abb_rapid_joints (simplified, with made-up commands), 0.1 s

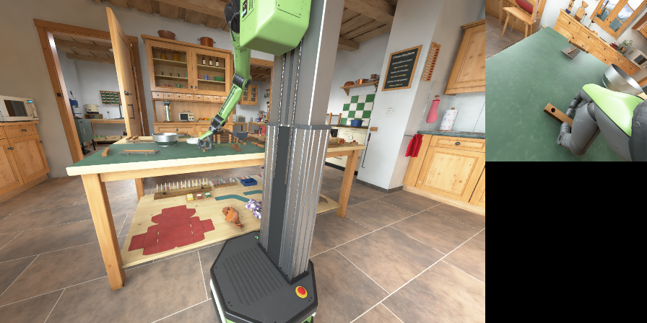R joints -45 48 67 8 63, 137 -542 757, -1 1 -100, 94 -34 -2, 4, tips 18 33 106, 18 59 108, 6 44 67, -10 41 59. Torso joints 836. Base. Camera 411 523 988, -45 -85 -27, -89 46 2
MoveAbsJ [-45.2,47.6,66.7,8.1,63.2], v10, fine, tool0;
g_MoveTo 4.0;
Set_thumb [18.1,32.6,106.3];
Set_index [18.1,59.4,108.0];
Set_middle [6.4,43.7,67.4];
Set_ring [-10.0,40.5,59.4];
Set_torso [835.6];
Set_base [0.0,0.0,0.0];

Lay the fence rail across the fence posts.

MoveAbsJ [-46.0,48.3,67.5,7.8,63.9], v40, fine, tool0;
g_MoveTo 0.0;
Set_thumb [17.9,38.6,103.6];
Set_index [19.2,51.8,104.5];
Set_middle [6.4,43.7,64.4];
Set_ring [-10.0,41.5,56.4];
